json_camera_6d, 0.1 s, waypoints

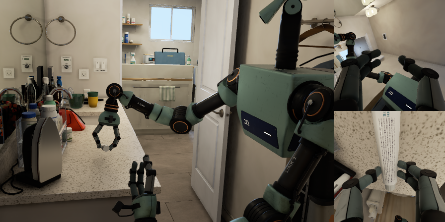R -262 148 1393, -16 99 -1, 94 16 31, 29, tips 0 -24 145, 12 23 147, -12 22 146. L -67 146 895, -9 -88 48, 44 -46 -77, 36, tips 0 27 145, 12 -26 147, -12 -26 147. Camera 551, 4 -97 -22
{"right": {"position": [-0.262, 0.148, 1.393], "rotation": [-0.304, -0.042, 0.952, 0.938, 0.159, 0.307], "gripper": 0.029, "thumb": [0.000, -0.024, 0.145], "index": [0.012, 0.023, 0.147], "middle": [-0.012, 0.022, 0.146]}, "left": {"position": [-0.067, 0.146, 0.895], "rotation": [-0.892, -0.144, -0.427, 0.443, -0.461, -0.769], "gripper": 0.036, "thumb": [0.000, 0.027, 0.145], "index": [0.012, -0.026, 0.147], "middle": [-0.012, -0.026, 0.147]}}

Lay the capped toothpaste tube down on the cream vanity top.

{"right": {"position": [-0.254, 0.176, 1.450], "rotation": [-0.231, -0.216, 0.949, 0.972, 0.000, 0.237], "gripper": 0.014, "thumb": [0.000, -0.009, 0.140], "index": [0.012, 0.010, 0.143], "middle": [-0.012, 0.011, 0.143]}, "left": {"position": [-0.067, 0.146, 0.895], "rotation": [-0.895, -0.144, -0.423, 0.438, -0.466, -0.769], "gripper": 0.037, "thumb": [0.000, 0.027, 0.145], "index": [0.012, -0.026, 0.147], "middle": [-0.012, -0.027, 0.147]}}
